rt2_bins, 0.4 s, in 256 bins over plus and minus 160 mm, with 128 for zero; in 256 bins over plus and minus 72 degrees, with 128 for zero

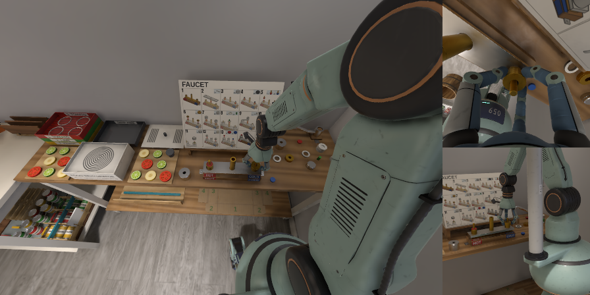R 348 13 84, 0 0 -100, -3 -100 0, 31, tips 0 -24 146, 18 8 145, -15 22 145. Base. Camera 45 201 689, 56 -6 -83, -12 -99 0

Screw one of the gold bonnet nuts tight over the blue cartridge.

0 128 128 128 128 128 128 197 127 108 136 149 129 138 116 159 142 128 128 128
